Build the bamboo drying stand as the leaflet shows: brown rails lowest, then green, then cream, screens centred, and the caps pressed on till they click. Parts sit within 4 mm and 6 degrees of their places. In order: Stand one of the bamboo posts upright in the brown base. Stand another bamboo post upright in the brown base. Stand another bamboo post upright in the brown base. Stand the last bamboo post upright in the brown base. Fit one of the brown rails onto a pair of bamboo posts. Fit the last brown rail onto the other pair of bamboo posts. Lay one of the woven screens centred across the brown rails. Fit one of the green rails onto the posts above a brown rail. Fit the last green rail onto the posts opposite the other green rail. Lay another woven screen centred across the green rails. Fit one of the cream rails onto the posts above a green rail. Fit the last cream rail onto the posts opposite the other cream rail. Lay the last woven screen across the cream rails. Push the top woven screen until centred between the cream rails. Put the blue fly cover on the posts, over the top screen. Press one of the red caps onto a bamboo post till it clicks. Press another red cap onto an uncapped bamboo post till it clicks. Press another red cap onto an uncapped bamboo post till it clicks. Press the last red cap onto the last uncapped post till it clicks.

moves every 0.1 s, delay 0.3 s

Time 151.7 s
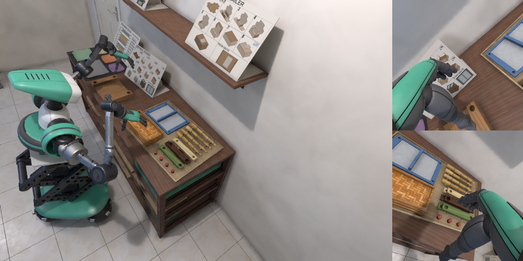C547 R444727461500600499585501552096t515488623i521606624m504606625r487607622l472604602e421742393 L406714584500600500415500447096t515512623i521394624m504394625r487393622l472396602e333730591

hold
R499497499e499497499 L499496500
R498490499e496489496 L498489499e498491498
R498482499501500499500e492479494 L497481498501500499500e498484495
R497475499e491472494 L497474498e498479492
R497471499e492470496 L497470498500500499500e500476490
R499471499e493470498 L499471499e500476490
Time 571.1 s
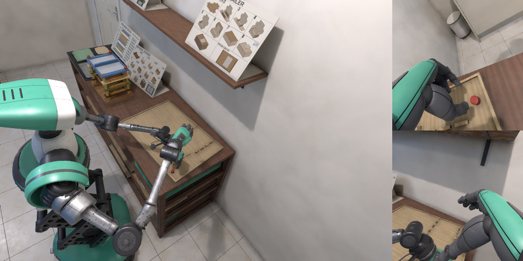C547 R504702428484576563563459566096t515488623i521606624m504606625r487607622l472604602e469710311 L505776435500600501423499563021t515478624i515428626m506457574r490460566l479461559e407739474

hold
hold
hold
hold
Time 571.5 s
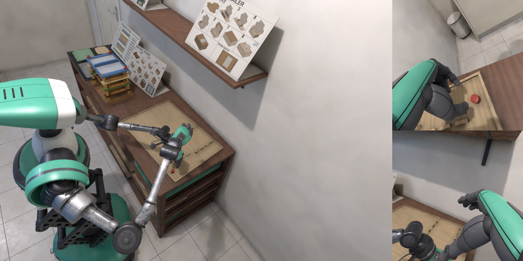C547 R504702429484577562563459566096t515488623i521606624m504606625r487607622l472604602e469710311 L505776436500600501423500563021t515478624i515428626m506457574r490460566l479461559e406739474

hold
L500509500
L499520500500501500500
L499532500
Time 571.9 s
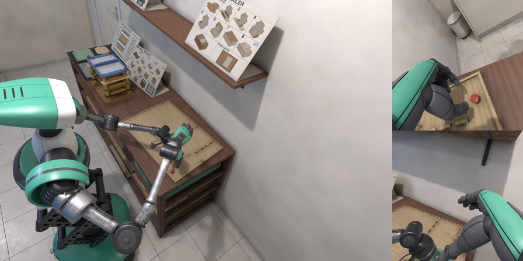C547 R504702430484577562563459566096t515488623i521606624m504606625r487607622l472604602e469710311 L504776436500600500423500563021t515478624i515428626m506457574r490460566l479461559e406739474

L499535500
L499531500
L500521500
L500510500
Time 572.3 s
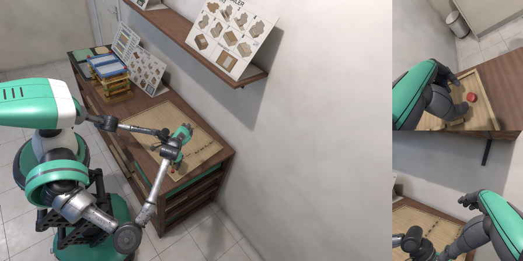C547 R504702430484577562563459566096t515488623i521606624m504606625r487607622l472604602e469710311 L504782436500600500423500564021t515478624i515428626m506457574r490460566l479461559e406740473

hold
hold
L500500500t500498500i499503500
Lt500495500i499505500
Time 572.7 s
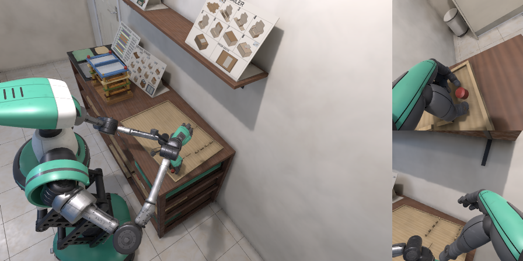C547 R504702430484577562563459566096t515488623i521606624m504606625r487607622l472604602e469710311 L504793436499600500423499564021t515478624i515428626m506457574r490460566l479461559e405742471

Li500506500
Lt500496500i500506500
Lt500497500i500506500
Lt500497500i500506500
Lt500497500i501507499
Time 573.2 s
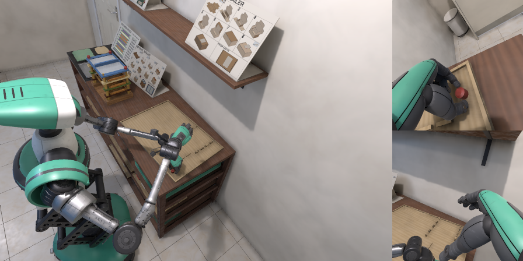C547 R504702430484577562563459566096t515488623i521606624m504606625r487607622l472604602e469710311 L504793436500600500423500564016t515475624i515431626m506457574r490460566l479461559e405742470

Lt500496500i501507499
Lt500497500i501505499
Lt501488497i502512496m500500498r500500498l500500498
Lt502480493i503519492m500500497r500500497
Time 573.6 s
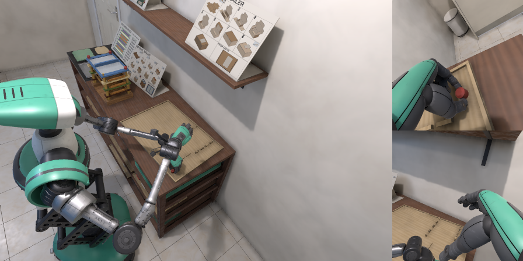C547 R504702430484577562563459566096t515488623i521606624m504606625r487607622l472604602e469710311 L504793436500600500423500564010t515472624i515438626m506457574r490460566l479461559e405742470

Lt503477492i504522491m500500497l501500497
Lt502477492i504522491m500500497r500500497
Lt501485495i502515495m500500497r500500497l501499498
Lt501491498i500510497m500500497l501499498
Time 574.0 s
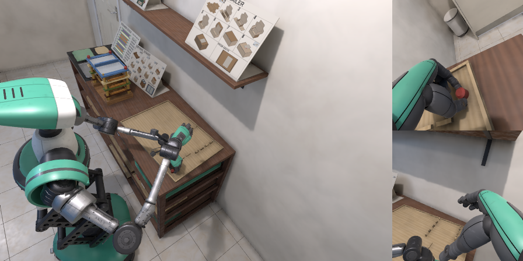C547 R504702430484577562563459566096t515488623i521606624m504606625r487607622l472604602e469710311 L504793436500600501423499564008t515471624i516440625m506457573r490460565l478461559e405742470

Lm500500497r500500497l500500498
Lm500500497l500500498
Lt501490497m500500497r500499497l500500498
hold
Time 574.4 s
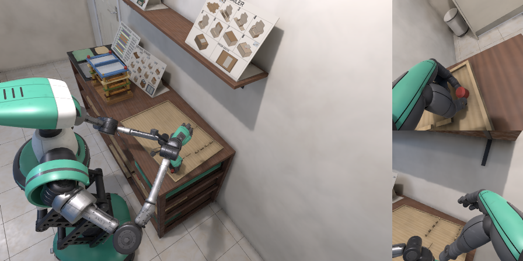C547 R504702430484577562563459566096t515488623i521606624m504606625r487607622l472604602e469710311 L504793436500600501423499564006t515469624i516440625m507456569r490460561l479460555e405742470

Li501510497m500499497l500499498
L500499499r499499498
hold
hold
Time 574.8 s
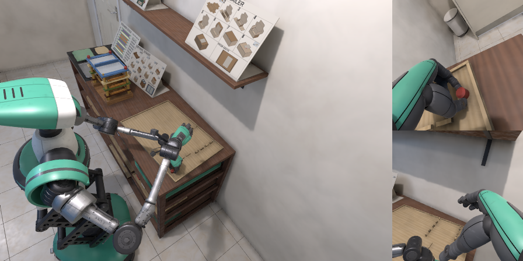C547 R504702430484577562563459566096t515488623i521606624m504606625r487607622l472604602e469710311 L504793436500600501423499564007t515470624i516440625m507456565r491459558l479460553e405742470

L500500500r500498499l500499499
hold
L500495500
L499486500
L499473501
L499460502
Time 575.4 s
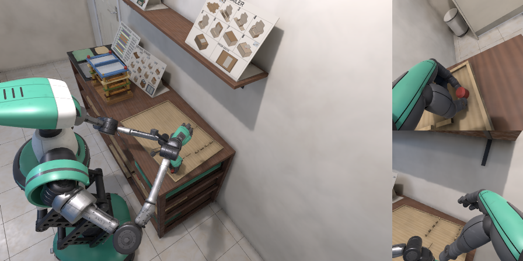C547 R504702430484577562563459566096t515488623i521606624m504606625r487607622l472604602e469710311 L504793436500600501423499564007t515470624i516440626m507455563r490457556l478458551e405742470

L499451506500499500500t502489497i502511496
L498448514500496500500
L497448520500494501500t501486496i502513495
L497448523500493501500t501484495i503515495
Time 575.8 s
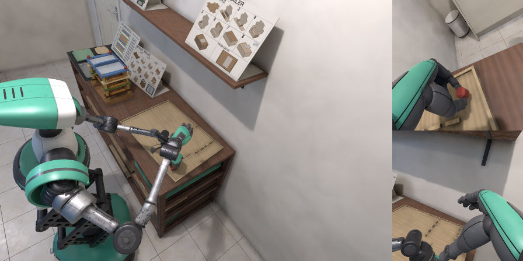C547 R504702430484577562563459566096t515488623i521606624m504606625r487607622l472604602e469710311 L504783436500600500423500564007t515470624i516440626m507455563r490457556l478458551e405740473

L497448523499493501500t501482494i503517494
L497449523499493500500t501480493i503519493
L497449523500492501500t502478492i503522491
L497450524500492501500
